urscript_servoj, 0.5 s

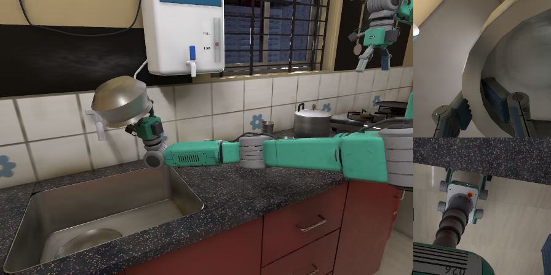R joints 134 24 92 98 133 103 -100, 356 -92 1234, 0 0 -100, 0 -100 0, 116. L joints 74 8 -96 49 -63 -90 24, 556 668 1196, -9 15 98, -54 83 -18, 4. Torso joints 267. Camera -175 766 1286, 87 -37 -31, -40 -91 -3
servoj([2.3340, 0.4197, 1.6085, 1.7068, 2.3214, 1.7924, -1.7523]) # right
rq_move(0) # right
servoj([1.2888, 0.1390, -1.6734, 0.8543, -1.1055, -1.5773, 0.4215]) # left
rq_move(247) # left
set_torso([0.267])

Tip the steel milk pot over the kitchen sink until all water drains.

servoj([2.3342, 0.4204, 1.6086, 1.7078, 2.3215, 1.7922, -1.7521]) # right
servoj([1.2882, 0.1399, -1.6762, 0.8569, -1.1083, -1.5769, 0.4236]) # left
rq_move(255) # left
